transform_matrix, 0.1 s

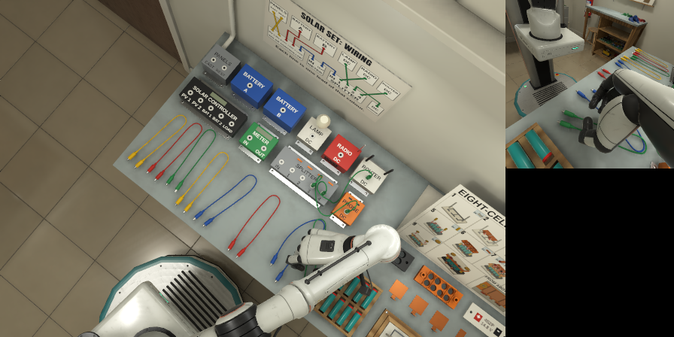R 564 -140 40, -33 -20 -92, -51 86 0, 10, tips 24 44 155, 25 89 157, 9 62 105, -14 57 94, -30 56 85. Base. Camera 496 43 1404, 12 11 -99, 72 -70 1
matrix: -0.797 -0.507 -0.328 0.564 -0.468 0.862 -0.195 -0.140 0.382 -0.002 -0.924 0.040; gripper: 0.010; thumb: 0.024 0.044 0.155; index: 0.025 0.089 0.157; middle: 0.009 0.062 0.105; ring: -0.014 0.057 0.094; little: -0.030 0.056 0.085
base: 0.000 0.000 0.000

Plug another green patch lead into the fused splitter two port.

matrix: -0.791 -0.518 -0.325 0.560 -0.478 0.856 -0.198 -0.142 0.381 -0.002 -0.925 0.040; index: 0.025 0.089 0.156
